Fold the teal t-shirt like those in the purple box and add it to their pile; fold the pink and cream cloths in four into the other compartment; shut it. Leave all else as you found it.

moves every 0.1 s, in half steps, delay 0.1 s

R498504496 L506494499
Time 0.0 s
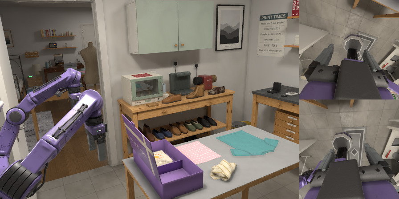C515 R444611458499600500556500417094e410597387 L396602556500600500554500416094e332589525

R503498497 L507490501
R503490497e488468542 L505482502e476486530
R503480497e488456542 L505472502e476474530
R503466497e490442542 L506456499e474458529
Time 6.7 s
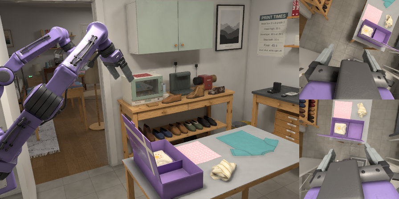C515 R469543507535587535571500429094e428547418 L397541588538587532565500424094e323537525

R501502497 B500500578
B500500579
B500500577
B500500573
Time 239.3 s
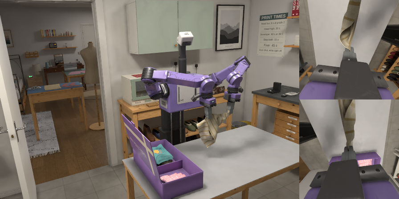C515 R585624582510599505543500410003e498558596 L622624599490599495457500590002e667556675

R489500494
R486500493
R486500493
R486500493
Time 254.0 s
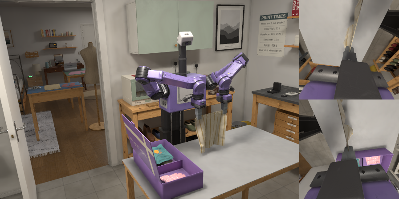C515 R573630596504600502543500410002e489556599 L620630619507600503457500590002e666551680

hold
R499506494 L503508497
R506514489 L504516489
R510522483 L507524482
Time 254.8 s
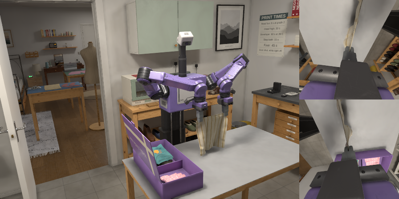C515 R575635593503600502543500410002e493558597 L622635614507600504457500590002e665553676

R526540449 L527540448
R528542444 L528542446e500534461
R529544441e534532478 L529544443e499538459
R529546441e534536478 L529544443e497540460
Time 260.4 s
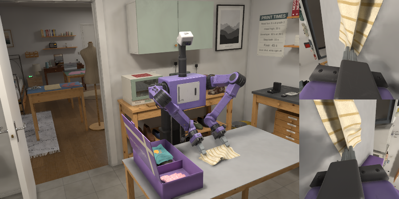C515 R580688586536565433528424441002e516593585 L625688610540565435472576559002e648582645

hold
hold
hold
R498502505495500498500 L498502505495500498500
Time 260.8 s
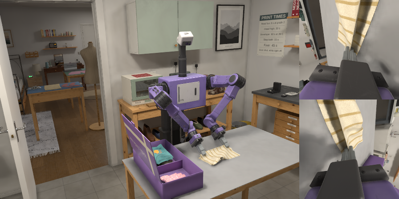C515 R580689586536564433527424442002e517593585 L625689610540564435472576558002e648583645

R495504509489500496500 L496504511489500496500
R494504511486500493500 L494504511486500493500
R494502507486500493513 L497500508486500493513
R498496501 L499496503
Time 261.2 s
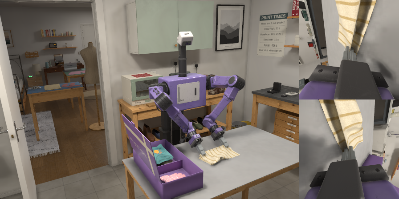C515 R579690588538559429525419447015e518597585 L625690612542559431475581553015e646586644

R501490497494500496515 L501490497494500496507
R500486500497500499500 L500488500
R498486505 L498488505500500500500
R493486514501500502500 L493486514503500501500e507494506
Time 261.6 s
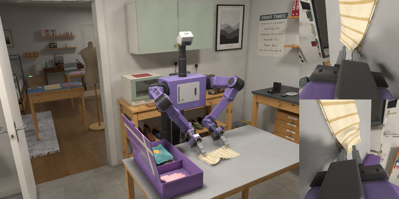C515 R579688588538557427525418448022e517597585 L625688612543557430475582552022e645586643

R488486523503500501503 L488486523503500503503
R485484531505500502500 L485484531505500502500
R483484536505500502500 L482484534505500502500
R484482533506500504500 L483482531505500502500
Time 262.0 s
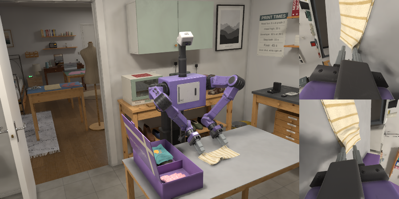C515 R577686592538559429525419447025e516596584 L623686616542559431475580554025e646584644

R485484526 L487482525505500502500
R492486517503500503500 L492486517
R497492508503500501500
hold
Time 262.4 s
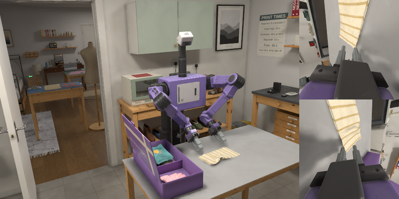C515 R576683595537561430526421445025e515595584 L621683619541561432474579555025e647582645

hold
hold
R504490498512508497504 L511488495509500509506
R505478498523516497507 L521478493519500518511
R512468497532524494500e464464498 L530466489524500524500
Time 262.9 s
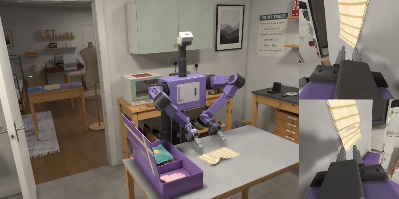C515 R576683595536563431525422442032e514593584 L622683619540563434472577557036e650579647

R514466498537526495503e461464500 L531464491527500527505
R514466498539528494500e459468501 L531462491527502527500
R516468497539528494503 L529464491528502529504
R516470497539526494500 L530466493528502529500
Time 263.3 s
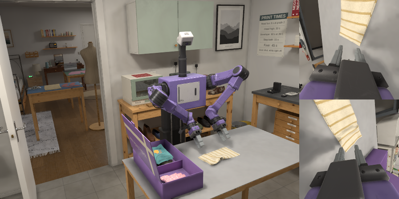C515 R578678595529575440513435425038e508587584 L627677617531577445463563568045e660566660

R519474498538526492500 L530466493528502529505
R522478499538526492500 L529468496528502529500
R522484499536528493504 L527470497526502530503
R521488497532532494500 L529470496522500525500e515468559
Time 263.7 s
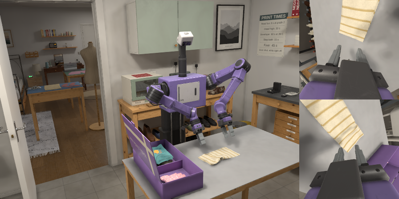C515 R581674594525584453498451413042e504584585 L632672617518589458455545577053e666558672

R522490495527538497500 L529472496517500519504
R524492494525540498500 L531472497513498514500
R524492496522542501504 L532474499510498513503
R524492496522542499500e527496501 L535474500510498513500
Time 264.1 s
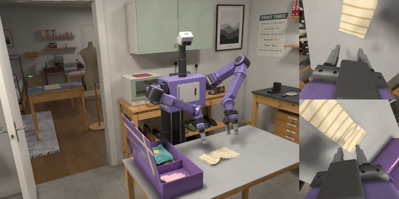C515 R584672593519591462479466408046e506583585 L637668616508594467451533581060e668554679

R524494496522544499500e531502501 L535476500510498513503
R526494495522544499500e527504501 L536478502512498512500
R528496494522544499504 L536478502511498510504
R531496495522542499500 L535478504511498510500
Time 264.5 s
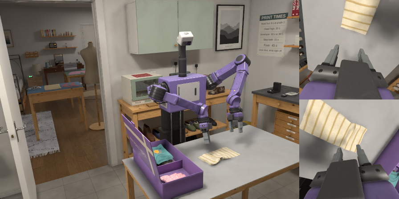C515 R589671592510595470455478414050e511583585 L643664616502596474447523582067e672555686

R531496495520542500500 L535478504511498510503
R532496494520542500500 L535480504511498510500
R533496496520542500504e532506503 L536480506511498510503
R535496495522544499500e532510503 L536482506510498513500
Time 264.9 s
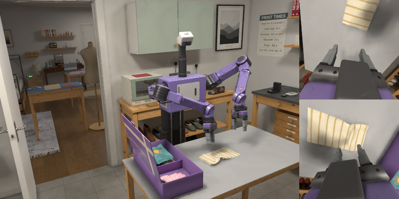C515 R593671591505597478438486423054e517583586 L648661616497598479445516582073e676558691

R535498495522544499500e532514503 L534484507510498513504
R537498495522542499500 L535486509510498513500
R539498494522542499504 L535486509511496510503
R540498496522542499500 L535488511511496510500
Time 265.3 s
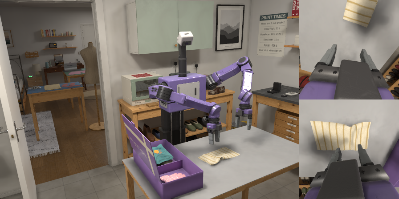C515 R599670590501599489421494439058e522585586 L653658617491598484444508582080e680561695

R538498496520540500500 L534490511511498510500
R530498498515530500500 L524492509
hold
hold
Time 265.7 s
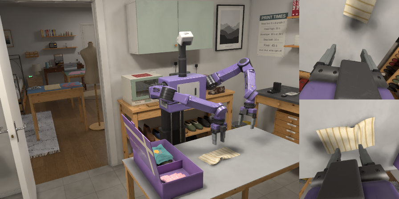C515 R604670590500600499411500455058e526586587 L658657619486598490442500582080e681563697

R500500500
hold
L500500500
hold
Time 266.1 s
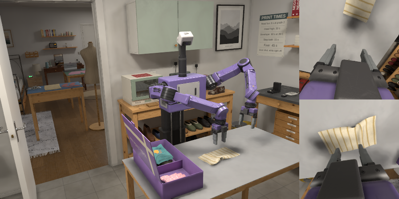C515 R605670590500600500410500457058e526586587 L658656619486598490442500582080e681563697

hold
hold
L502500499
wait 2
L500500500
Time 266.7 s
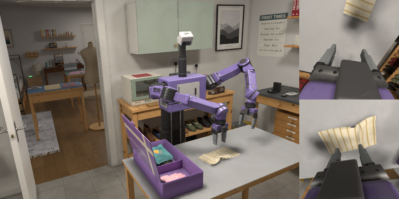C515 R605670590500600500410500457058e526586587 L659657619486598490442500582080e681563697

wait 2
R498522501e501520497
R497546499500498500500
R496564500500496500500
R497566499500494500500
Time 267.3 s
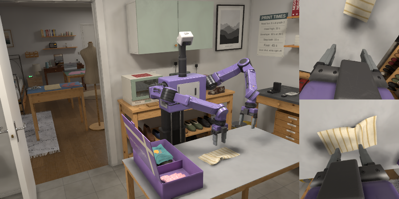C515 R605675589500600500410500456058e526589587 L659656619486598490442500582080e681563697

R498564501500494500500
R498558501
R499552503500496500500e507532501
R499546503500496500500e504532500
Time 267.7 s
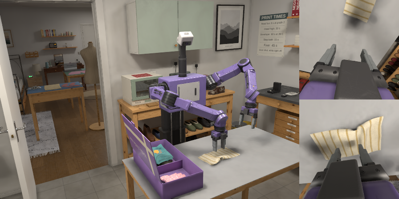C515 R604684590500600500411500454058e528594587 L659657619486598490442500582080e681564697

R498540501
R500534500
R498530501
R500524500
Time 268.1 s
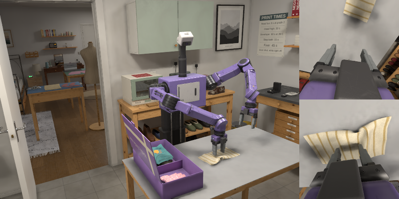C515 R604691590500600500412500452058e529598587 L659657619486598490442500582080e681564698

R500520500
R500516500
R500510500499500498497
hold
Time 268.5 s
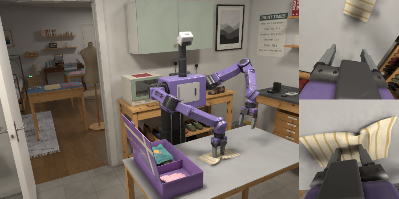C515 R604693590500600500412500453057e530600588 L659656619486598490442500582080e681564698

hold
hold
hold
R500506500500500500495
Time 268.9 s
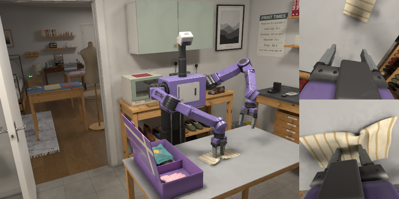C515 R604693590500600500412500453050e530599588 L659656619486598490442500582080e681564697

hold
hold
hold
R500504500500500500495
hold
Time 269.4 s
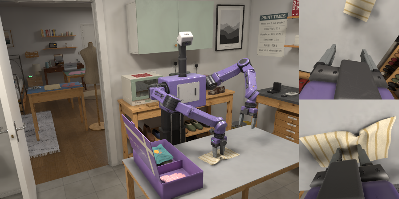C515 R604693590500600500412500452046e530599588 L659656619486598490442500582080e681564697

hold
hold
R498504501500500500494
hold
hold
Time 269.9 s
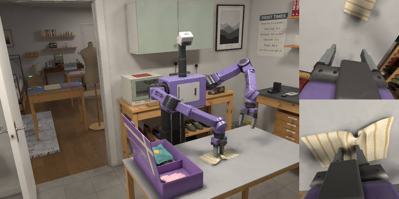C515 R604693590500600499412500452040e530599588 L659656619486598490442500582080e681564698

hold
R500506500500500500495
hold
hold
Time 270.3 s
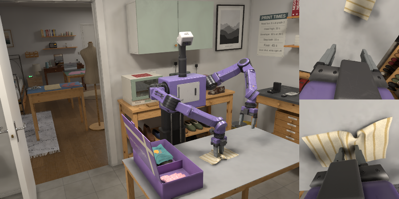C515 R604693590500600499412500452035e530599588 L659656619486598490442500582080e681564698

hold
R499504498503500501495
hold
hold
R498504501500500500500
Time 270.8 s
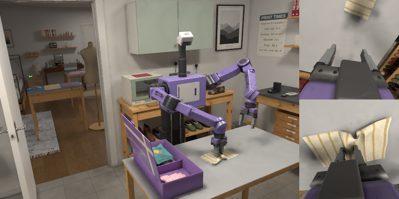C515 R604693590500600500412500452031e530600588 L659656619486598490442500582080e681564698

hold
R498504501500500500495
R500506500500500500500
hold
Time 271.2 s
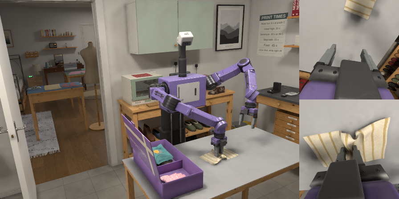C515 R604693590500600500412500452026e530599588 L659656619486598490442500582080e681564698

hold
R499504498500500500494
hold
R497504499500500500495
hold
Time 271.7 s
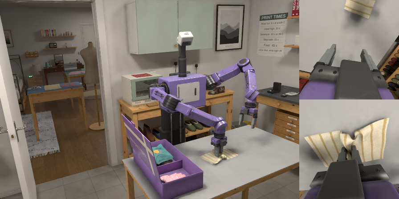C515 R604693590500600500412500452016e530599588 L659656619486598490442500582080e681564698

R498506501500500500492
R500506500500500500492
hold
R500504500500500500495
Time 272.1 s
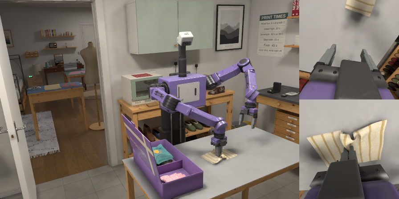C515 R604693590500600500412500452007e530599588 L659656619486598490442500582080e681564698

hold
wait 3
R497496499
R497488499e492500497
R497476499
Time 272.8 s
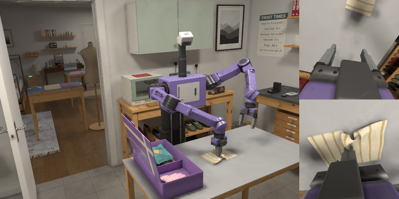C515 R604693590500600500412500452004e530599588 L659656619486598490442500582080e681564698

R500468500
R500462500
R500462500
R500456500
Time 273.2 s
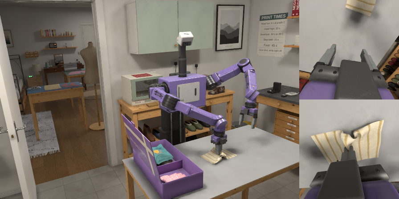C515 R604688590501600500412500452004e528596587 L659656619486598490442500582080e681564698

R499452498
R498444496e486468498
R496436495e486468498
R496430491e484464498
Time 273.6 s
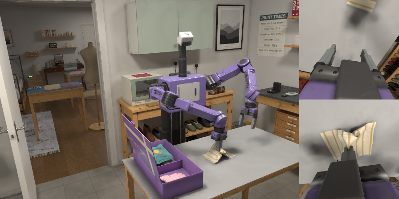C515 R604681589501600500412500452004e526591587 L659657619486598490442500582080e681564698

R495428489500502500500e482462499
R494428487e482466499
R494428485
R493430484
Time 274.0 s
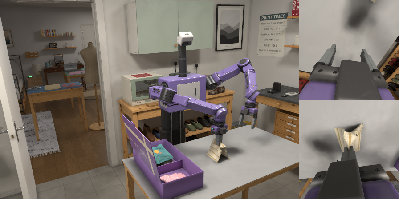C515 R603669588501600500412500453004e523586587 L659657619486598490442500582080e681563697

R490434483501502502500
R490442483
R490452483
R494468487
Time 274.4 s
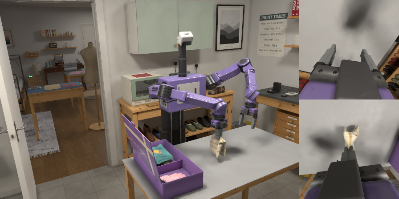C515 R602658585500600500411500454004e521580587 L659657619486598490442500582080e681563697

hold
hold
hold
hold
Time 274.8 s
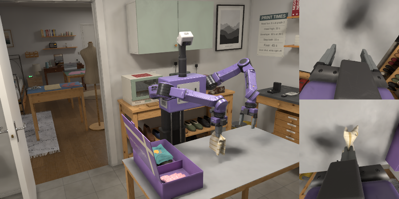C515 R601656584500600500411500454004e520579587 L659657619486598490442500582080e681563697

hold
hold
hold
hold
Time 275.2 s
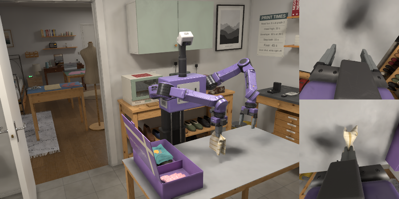C515 R601656584500600500411500454004e520579587 L659657619486598490442500582080e681563697

hold
R497498499
R493492490e488504497
R486482478500502500500
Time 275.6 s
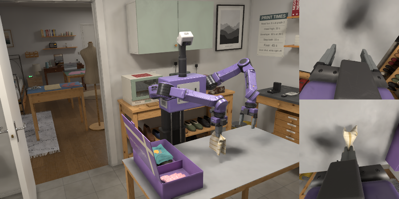C515 R601656583500600500411500454004e520579587 L659657619486598490442500582080e681563697

R477476464
R469474455500504500500
R462474445
R457476438e458500495
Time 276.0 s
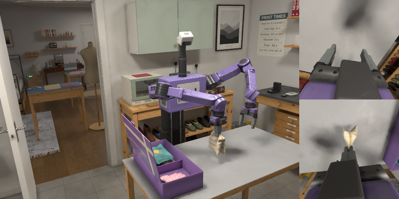C515 R598653578500600500411500455004e515578587 L659657619486598490442500582080e681563697

R451478430500502500500e456504493
R446480428500504500500e454506494
R443482425e455504496
R440484424e455504498
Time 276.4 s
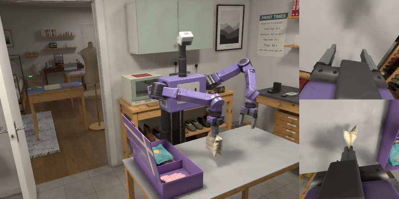C515 R590649568500600500410500456004e508579586 L659657619486598490442500582080e681563697

R438484425500502500500e458502499
R437488427500504500500e458506499
R437490432e462506499
R439494437e462510499
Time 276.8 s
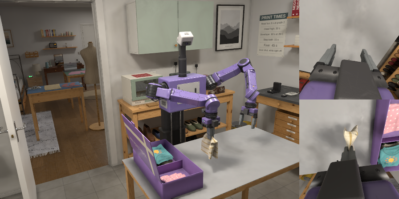C515 R580647556501600500409501458004e501580586 L659656619486598490442500582080e681563697

R439498442500502500500
R441500445499502498500
R442504447501502497500
R442506449503502497500
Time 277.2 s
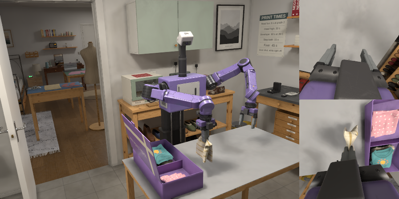C515 R570646547501600500409501459004e495581586 L659657619486598490442500582080e681563697

R439508451503502497500
R439510452e466522502
R437512456500502496500e460520504
R436514459502502495500e462524504
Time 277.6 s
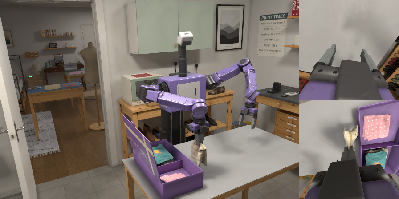C515 R561648539503600502409503459004e490584587 L659657619486598490442500582080e681563697

R435522461502502495500
R434528464504502494500
R434538466503500492500
R438544469503500492500
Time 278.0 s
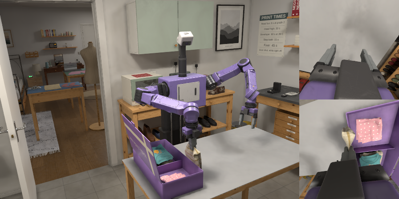C515 R549652533507600503409508460004e484587588 L659656619486598490442500582080e681563697

R447548473503500492500
R455546476504500494500
R469534485
R483518492501500497500
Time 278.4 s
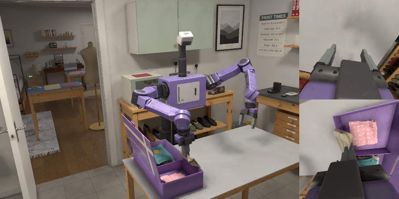C515 R541659529511599505409512460004e481591589 L659656619486598490442500582080e681563697

hold
hold
hold
R489516494501500497500
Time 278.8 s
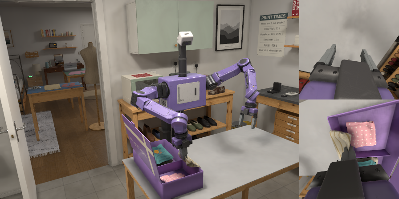C515 R540660529511599505409512460004e480591589 L659657619486598490442500582080e681563697

R475532487502500495500
R466546482503500492500
R464548483505500491500
R467546484e494528501
